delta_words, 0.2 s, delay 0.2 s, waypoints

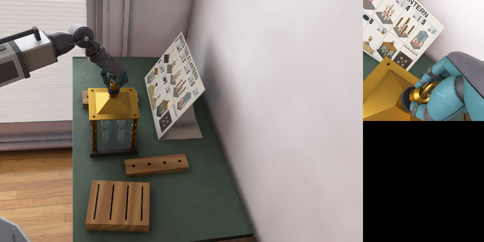R -124 835 1068, -1 100 -2, 99 1 15, 21, tips 16 28 122, 24 63 123, 6 63 123, -8 29 65, -17 31 57. Base. Camera 1906, 10 67 73, 99 -15 0

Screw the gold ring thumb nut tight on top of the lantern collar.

R down 3 close 14t500513496i499493498m500496498r500499499l500500502 B500500500
